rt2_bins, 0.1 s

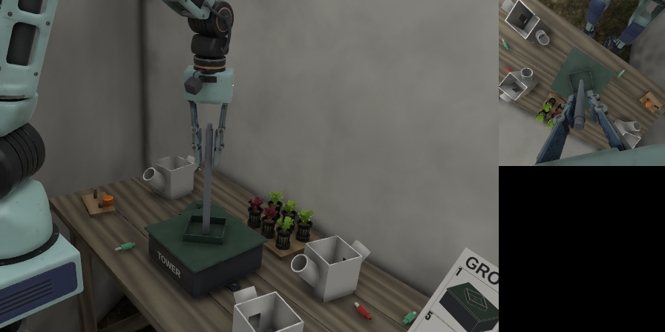R 433 -22 285, 1 0 -100, -68 73 -1, 27. Base. Camera -161 -701 653, 67 63 -40, 70 -71 7

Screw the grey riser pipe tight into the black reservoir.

0 128 128 128 128 128 170 206 128 128 128
